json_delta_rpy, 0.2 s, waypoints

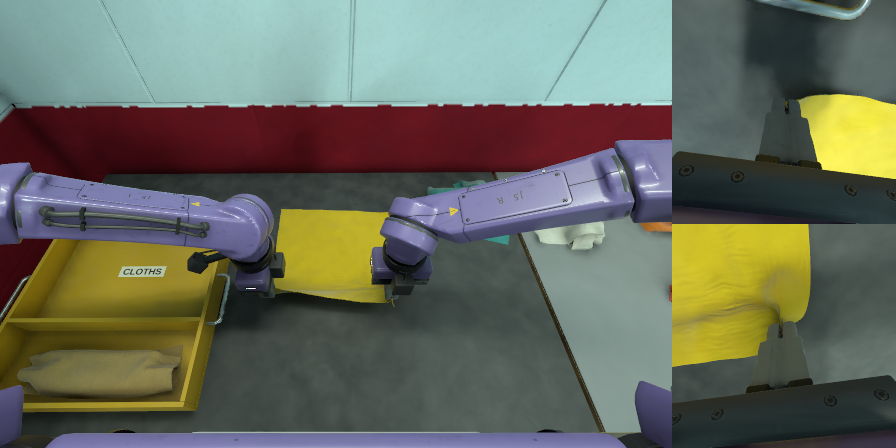R 369 -108 70, -3 0 -100, 0 -100 0, 2. L 370 135 70, -3 0 -100, 100 0 -3, 2. Base. Head 0 54. Camera 122 0 638, 58 0 -81, 0 -100 0

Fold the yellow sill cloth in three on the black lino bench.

{"right": {"position": {"x": 15.1, "y": -1.0, "z": 7.7}, "rotation": {"roll": 0.0, "pitch": 9.5, "yaw": -0.5}, "grip": 0.01}, "left": {"position": {"x": 22.1, "y": 0.0, "z": 12.7}, "rotation": {"roll": 0.0, "pitch": 9.5, "yaw": 0.0}, "grip": 0.00}, "head": {"pan": -0.2, "tilt": -0.1}}
